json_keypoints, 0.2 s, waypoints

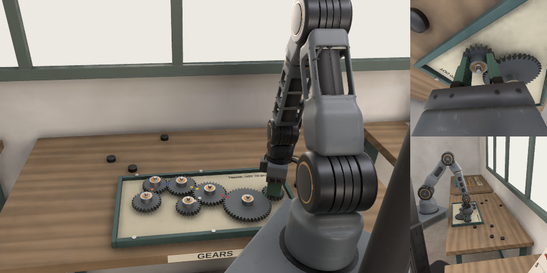R 266 -233 43, 0 0 -100, -41 91 0, 32. Base. Camera -56 577 710, 50 -70 -51, -81 -59 2
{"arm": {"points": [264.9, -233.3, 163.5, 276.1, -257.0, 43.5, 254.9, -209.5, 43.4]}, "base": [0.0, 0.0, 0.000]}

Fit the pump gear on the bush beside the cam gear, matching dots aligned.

{"arm": {"points": [264.9, -233.3, 160.9, 278.7, -262.9, 40.9, 252.3, -203.6, 40.8]}, "base": [-1.1, 0.0, 0.000]}
